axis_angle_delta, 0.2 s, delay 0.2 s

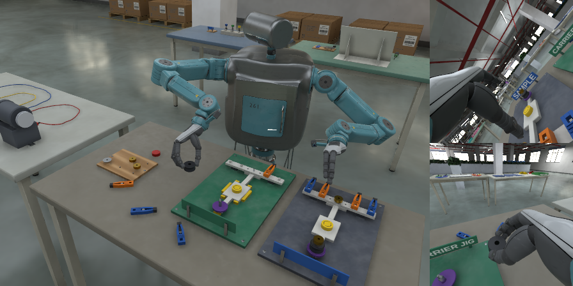R 648 -166 135, 54 34 -77, 53 -85 0, 32, tips 15 22 124, 23 69 126, 7 69 125. L 571 290 131, 70 8 -71, -71 19 -68, 96, tips 15 12 123, 21 -106 124, 4 -106 125. Base. Camera 1479 175 748, -82 -25 -51, -30 95 2

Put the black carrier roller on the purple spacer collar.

right position: 4.4 10.5 -1.7; rotation: 0.03 -0.02 1.00 6.8; gripper: 1.8; thumb: 0.1 1.1 -0.2; index: -0.1 -0.7 -0.1; middle: 0.0 -0.5 -0.2
left position: 0.0 0.0 0.1; rotation: -0.43 -0.59 -0.68 0.1; index: 0.0 0.0 0.0; middle: 0.0 0.0 0.0
base: 0.0 0.0 0.0
